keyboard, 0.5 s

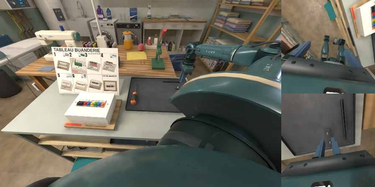R 279 405 551, -2 100 0, 7 0 100, 22. L -334 163 24, 0 100 0, 71 0 71, 110. Base. Head -45 44. Camera 490, 0 70 72, 100 0 0

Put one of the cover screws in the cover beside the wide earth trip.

R> a2 f11 s1
